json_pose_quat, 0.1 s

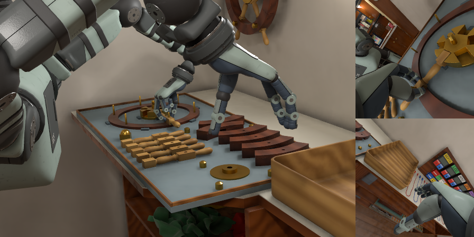R 441 -411 241, 0 1 -100, 100 7 0, 81, tips 13 -10 103, 18 89 104, 3 90 105, -11 90 102. L 410 398 39, 2 -2 -100, 97 25 1, 13, tips 14 -26 105, 20 -53 105, 6 -52 105, -8 -36 47. Base. Camera 267 -1051 438, 11 96 -27, 99 -14 -7
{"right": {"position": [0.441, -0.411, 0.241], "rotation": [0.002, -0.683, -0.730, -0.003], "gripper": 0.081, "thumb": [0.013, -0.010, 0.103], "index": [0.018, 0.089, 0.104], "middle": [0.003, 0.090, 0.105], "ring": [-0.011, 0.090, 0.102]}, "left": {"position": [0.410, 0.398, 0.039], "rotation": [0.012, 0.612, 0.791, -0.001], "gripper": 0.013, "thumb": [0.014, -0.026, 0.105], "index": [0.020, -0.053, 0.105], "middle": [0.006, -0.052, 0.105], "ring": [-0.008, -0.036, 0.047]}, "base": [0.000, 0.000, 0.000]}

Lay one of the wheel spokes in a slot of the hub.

{"right": {"position": [0.441, -0.411, 0.240]}, "left": {"position": [0.410, 0.398, 0.038], "rotation": [0.012, 0.611, 0.791, -0.002], "gripper": 0.014, "thumb": [0.014, -0.026, 0.104], "middle": [0.006, -0.053, 0.105], "ring": [-0.008, -0.035, 0.048]}}
